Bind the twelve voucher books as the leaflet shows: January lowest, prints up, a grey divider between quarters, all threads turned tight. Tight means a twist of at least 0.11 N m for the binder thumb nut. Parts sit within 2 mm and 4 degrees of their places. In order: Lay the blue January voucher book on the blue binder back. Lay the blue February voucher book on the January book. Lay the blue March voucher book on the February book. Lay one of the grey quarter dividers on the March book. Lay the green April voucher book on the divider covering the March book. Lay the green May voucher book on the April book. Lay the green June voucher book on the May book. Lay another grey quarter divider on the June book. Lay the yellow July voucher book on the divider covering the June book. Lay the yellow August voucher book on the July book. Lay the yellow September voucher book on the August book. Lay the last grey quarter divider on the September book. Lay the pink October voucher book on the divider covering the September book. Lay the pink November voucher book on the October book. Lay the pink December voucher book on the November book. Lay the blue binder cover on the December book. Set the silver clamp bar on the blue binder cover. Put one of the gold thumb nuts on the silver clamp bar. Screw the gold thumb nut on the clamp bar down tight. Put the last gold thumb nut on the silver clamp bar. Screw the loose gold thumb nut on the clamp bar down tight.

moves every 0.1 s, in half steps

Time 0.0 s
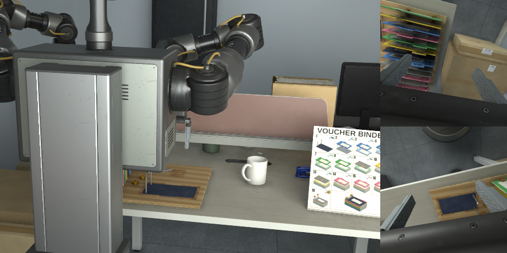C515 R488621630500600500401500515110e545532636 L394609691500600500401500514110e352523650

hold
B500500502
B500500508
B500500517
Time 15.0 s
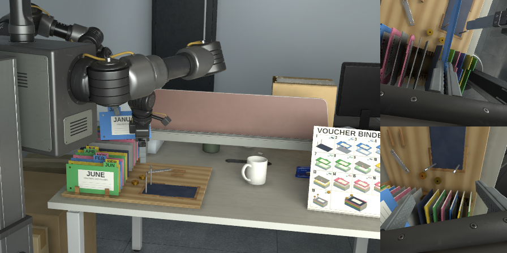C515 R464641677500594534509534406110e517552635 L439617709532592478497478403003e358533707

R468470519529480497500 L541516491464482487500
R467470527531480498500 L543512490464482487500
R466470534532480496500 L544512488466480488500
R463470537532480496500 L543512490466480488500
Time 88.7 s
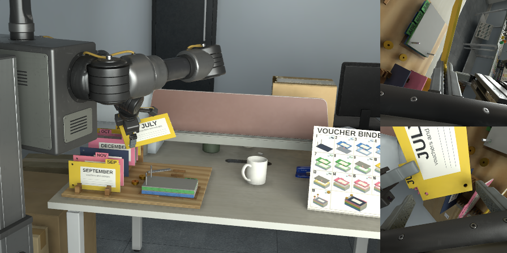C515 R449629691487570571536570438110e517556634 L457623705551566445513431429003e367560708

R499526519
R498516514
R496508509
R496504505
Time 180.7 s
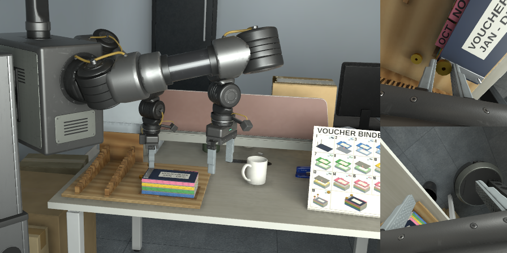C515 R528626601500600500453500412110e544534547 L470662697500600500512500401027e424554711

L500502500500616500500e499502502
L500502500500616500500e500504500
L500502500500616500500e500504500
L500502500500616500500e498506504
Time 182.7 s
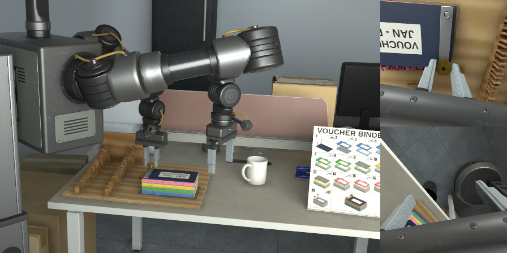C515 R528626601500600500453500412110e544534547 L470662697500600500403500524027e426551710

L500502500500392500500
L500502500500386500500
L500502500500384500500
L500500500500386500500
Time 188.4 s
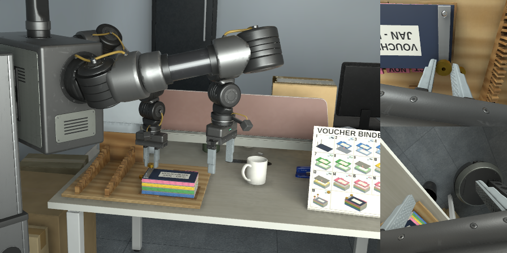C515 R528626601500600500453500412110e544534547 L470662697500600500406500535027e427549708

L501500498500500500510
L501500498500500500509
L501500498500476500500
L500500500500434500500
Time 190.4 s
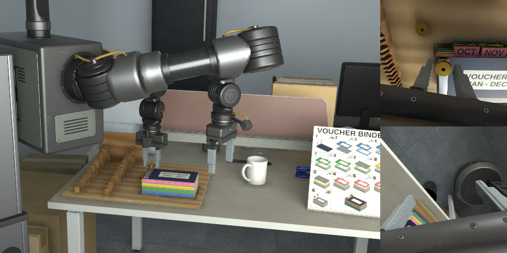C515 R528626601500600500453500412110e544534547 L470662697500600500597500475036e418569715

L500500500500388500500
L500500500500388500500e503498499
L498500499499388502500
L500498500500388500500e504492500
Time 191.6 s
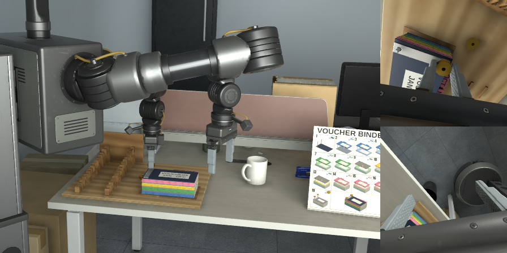C515 R528626601500600500453500412110e544534547 L470662697500600500505500600025e418569715

L501500498500598500500
L500500500500612500500
L500500500500614500490e509470495
L500500500500612500500
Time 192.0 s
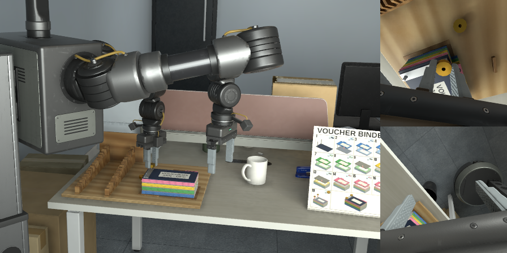C515 R528626601500600500453500412110e544534547 L470662697500600500573500568025e420564715

L500500500500612500500
L500500500500612500500
L500500500500612500500e515470491
L500500500500612500500
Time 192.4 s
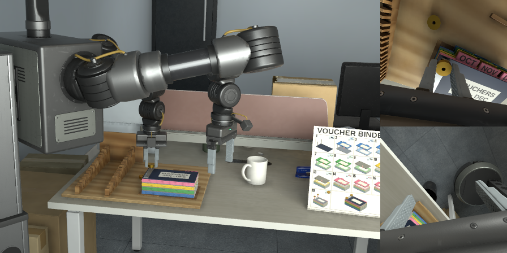C515 R528626601500600500453500412110e544534547 L470662697500600500600500496025e422558713

L500500500500612500500
L500500500500612500500e507486494
L500500500500612500500e503494497
Re500504500 L500500500500612500500e503500499
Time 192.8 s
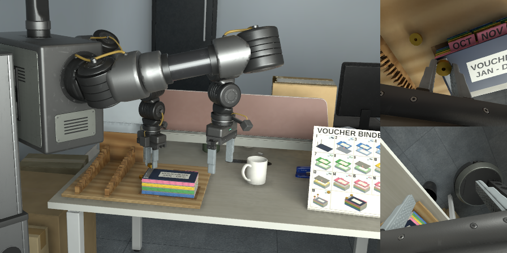C515 R528626601500600500453500412110e544534547 L470663697500600500568500427025e424555712

Re500506500 L500500500500612500500e500504500
L500500500500612500500
Re499502502 L500500500500612500500e501502498
Re499500502 L501500498500612500500e500504500
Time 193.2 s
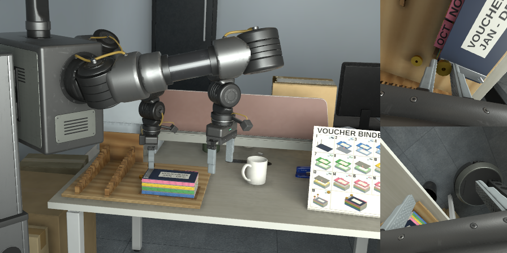C515 R528626601500600500453500412110e544534547 L470663697500600500495500400025e424554711

L500500500500612500500e499502502
L501500498500612500500e502500501
L501500498500612500500e502498501
L501500498500612500500e501502498
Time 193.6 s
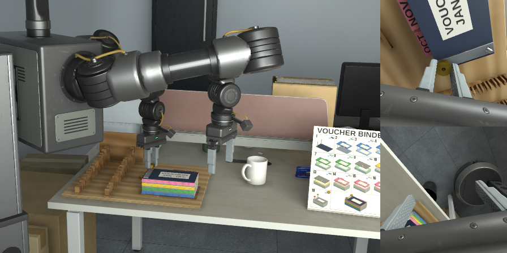C515 R528626601500600500453500412110e544534547 L470663697500600500426500432025e424555712

L501500498500614500500e501502498
L500500500500612500500e500500500
L501500498500612500500
L501500498500612500500
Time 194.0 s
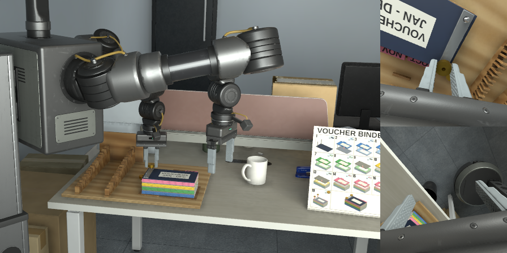C515 R528626601500600500453500412110e544534547 L470663697500600500400500505025e424554711

L501500498500588500500
L500500500500546500500
L500500500500514500500
hold
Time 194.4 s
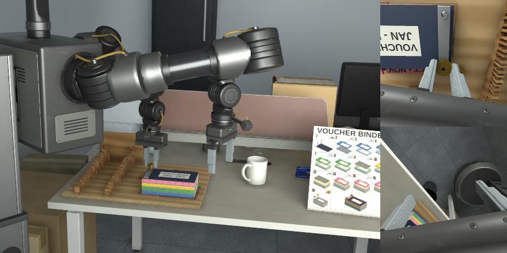C515 R528626601500600500453500412110e544534547 L470663697500600500406500535025e426551710

hold
L500500500500500500511
L501500498500492500500
L501500498500456500500
L500500500500414500500
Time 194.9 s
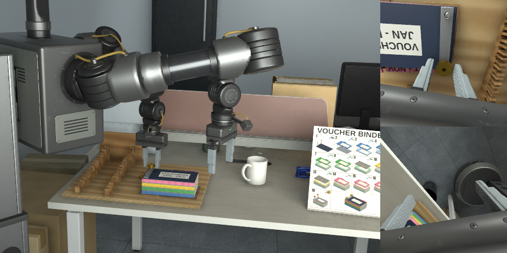C515 R528626601500600500453500412110e544534547 L470663697500600500405500531036e426552710

L499500502500392500500
L499500502500388500500
L498500499500388500500
L500500500500390500500
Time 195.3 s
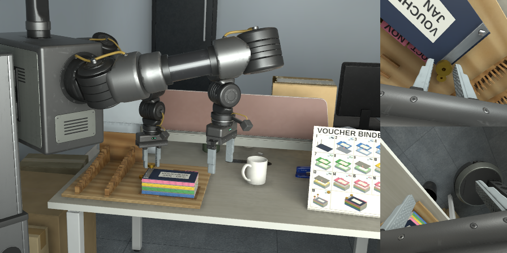C515 R528626601500600500453500412110e544534547 L470663697500600500413500450036e422558713

L500500500500388500500
L500500500500388500500
L498500499500390500500
L500500500500388500500
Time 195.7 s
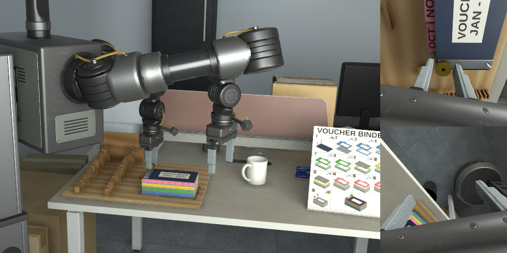C515 R528626601500600500453500412110e544534547 L470663697500600500474500403036e420564715

L500500500502388501500
L501500498500390500500
L500500500500390500500
L500500500500388500500e500506500
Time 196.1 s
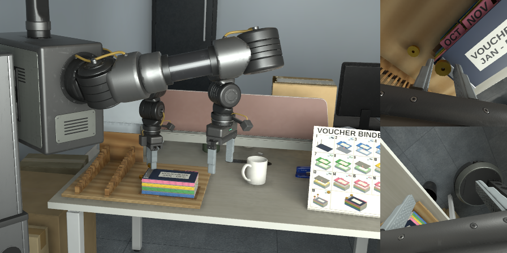C515 R528626601500600500453500412110e544534547 L470663697500600500550500413036e418570715

L500500500500388500500
L500500500500388500500e503496499
L498500499499388502500e501502498
L500498500500388500500e503496499
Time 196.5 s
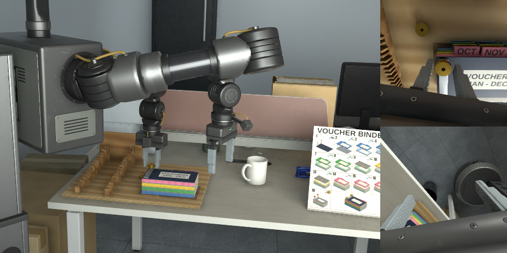C515 R528626601500600500453500412110e544534547 L470662697500600500597500474036e418569715

L500502500500388500500e500500500
L500500500500388500500e504494500
L498500499500390500500
L500498500500388500500e500502500
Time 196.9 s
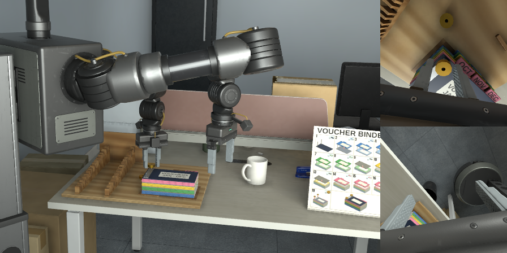C515 R528626601500600500453500412110e544534547 L470663697500600500587500550036e418570715

L500500500500388500500e503496499
L500500500500396500483
L498500499499432502500e503500499
L500498500499480502500
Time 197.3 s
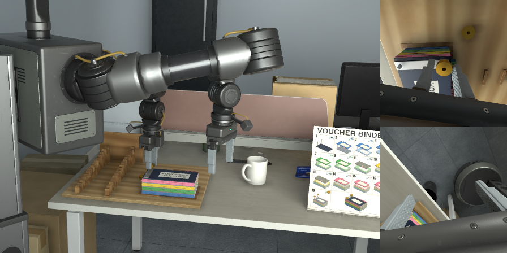C515 R528626601500600500453500412110e544534547 L470663697500600500536500593026e418570715

L500498500500540500500
L500498500500584500500
L500498500500608500500
L500498500500612500490
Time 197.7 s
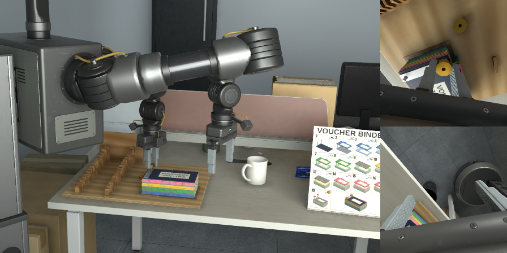C515 R528626601500600500453500412110e544534547 L470663697500600500574500567025e419567715

L500498500500612500500e511470494
L500498500500612500500
L500498500500612500500
L500498500500612500500e514472493
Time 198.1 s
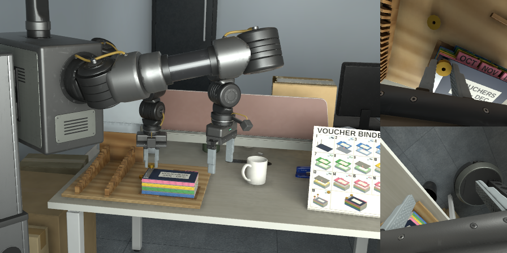C515 R528626601500600500453500412110e544534547 L470663697500600500600500495025e421561714

L500498500498612499500
L500498500498612499500
L500498500500612500500
L500498500500612500500e509480493
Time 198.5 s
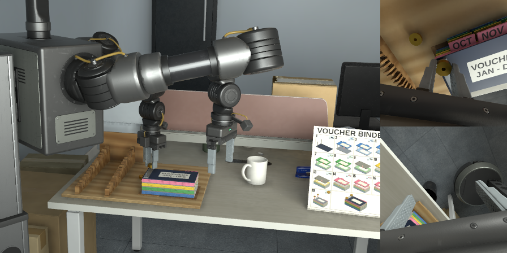C515 R528626601500600500453500412110e544534547 L470663697500600500567500426025e424556712

L502498501500612500500e503494497
L503498499498612499500
L501498498498612499500e498500504
L501498498500612500500e499502502
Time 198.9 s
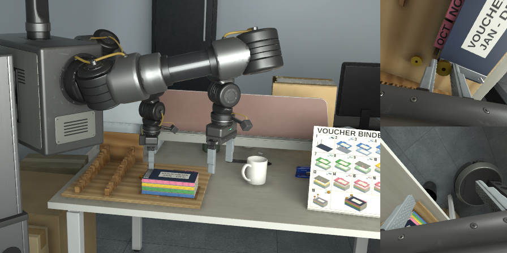C515 R528626601500600500453500412110e544534547 L470663697500600500505500400025e424555711

L501500498500612500500e500502500
L501498498498612499500e499498502
L501498498498612499500e499496502
Re500500500 L501498498498612499500e499502502
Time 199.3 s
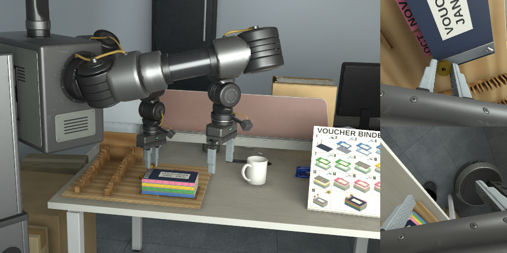C515 R528626601500600500453500412110e544534547 L470663697500600500426500433025e424555711

L501498498500612500500
L501498498500612500500
L501498498500612500500
L501498498500606500500
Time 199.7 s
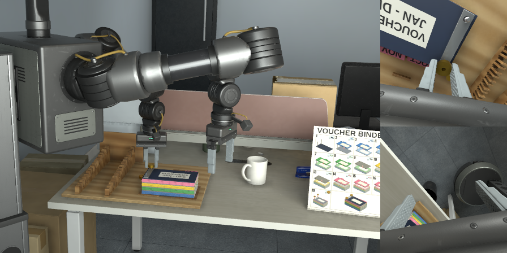C515 R528626601500600500453500412110e544534547 L470663697500600500400500505025e426552710

L501498498499568502500
L501498498499528502500
hold
hold
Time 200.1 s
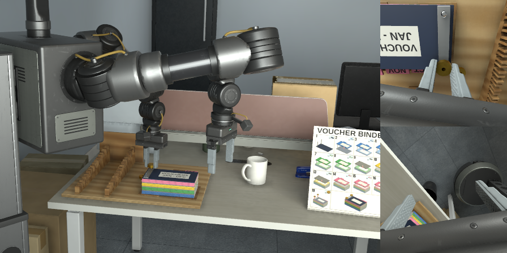C515 R528626601500600500453500412110e544534547 L470663697500600500406500535025e427550708

L501498498500498500511
L501498498500492500500
L501498498500456500500
L501498498500414500500
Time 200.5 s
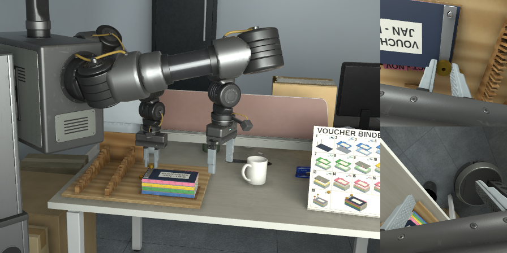C515 R528626601500600500453500412110e544534547 L470663697500600500401500517025e427550709

L501498498500390500500
L501498498500386500500
L501498498500386500500
L498500499500386500500
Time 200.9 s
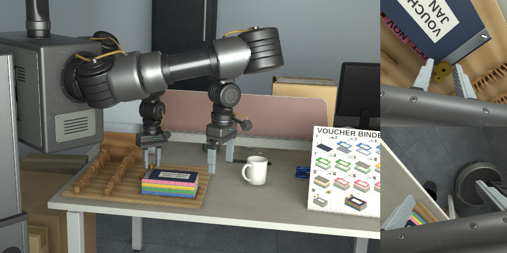C515 R528626601500600500453500412110e544534547 L470663697500600500419500442036e424556712

L499502502500386500500
L499502502500388500500
L499500502500388500500
L498500499500388500500
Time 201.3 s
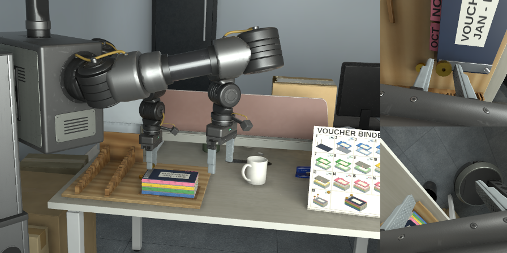C515 R528626601500600500453500412110e544534547 L470663697500600500484500401036e421562714

L498500499500390500500
L500500500500388500500
L500500500500388500500
L500500500500390500500
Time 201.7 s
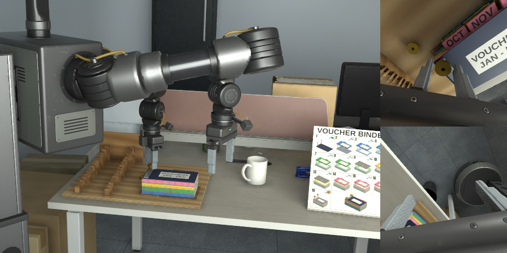C515 R528626601500600500453500412110e544534547 L470663697500600500558500419036e418568715

L500500500501388503500e501508498
L500500500499386502500e503500499
L500498500500386500500e504492500
L498498499500388500500
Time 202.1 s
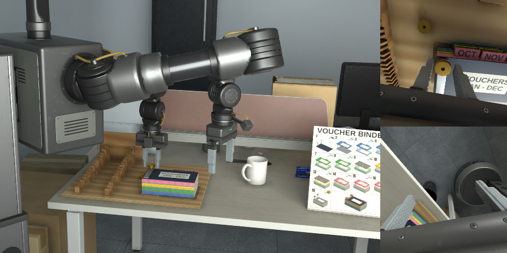C515 R528626601500600500453500412110e544535547 L470663697500600500599500485036e418569715

L498500499502388501500e501500498
L500500500500388500500e503498499
L502500501500390500500e503494499
L500500500500388500500e500502500
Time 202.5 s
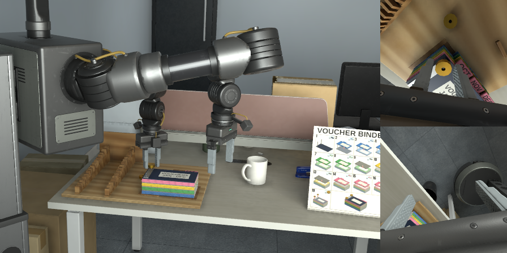C515 R528626601500600500453500412110e544535547 L470663697500600500581500559036e418569715

L500498500500388500500e500502500
L498500499500394500483e500500500
L498500499500430500500
L500500500500480500500
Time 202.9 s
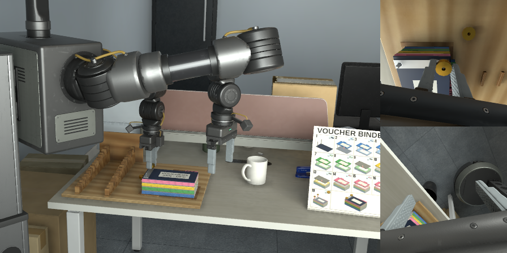C515 R528626601500600500453500412110e544534547 L470663697500600500534500594027e418569715

L500500500500542500500
L500500500500588500500
L500500500500612500500
L500500500500616500490e513468495
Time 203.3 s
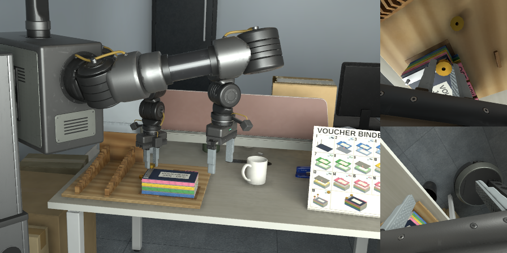C515 R528626601500600500453500412110e544534547 L470663697500600500581500559026e419567715

L500500500500618500500
L500500500500618500500
L500500500500618500500
L500500500500616500500e517468490
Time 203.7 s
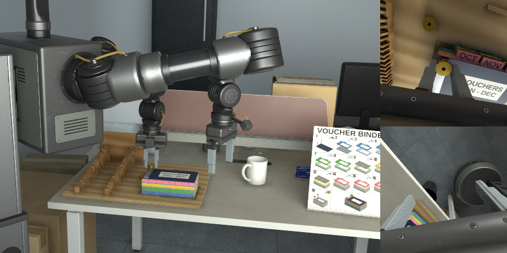C515 R528626601500600500453500412110e544534547 L470663697500600500600500490026e421561714

L500500500500616500500
L500500500500618500500
L502500501500618500500e510482491
L502500501500616500500e505492498
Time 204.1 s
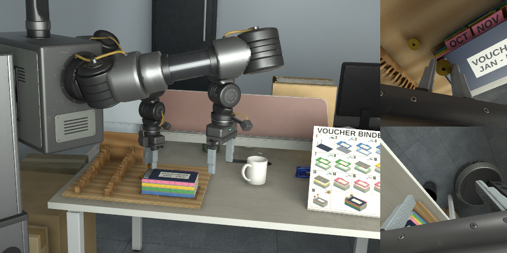C515 R528626601500600500453500412110e544534547 L470663697500600500553500415026e424555712

L503500499500616500500e502502501
Re499500502 L503500499500616500500e499502502
L503500499498616499500
L503500499498616499500e500500500
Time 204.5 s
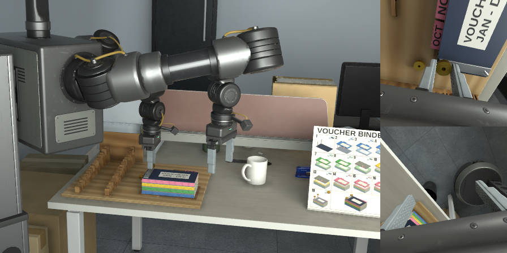C515 R528626601500600500453500412110e544534547 L470663697500600500485500401026e424555711

L501500498500618500500e499504502
L501500498500618500500e499504502
L501500498498618499500e501498498
L501500498498612499500e501498498
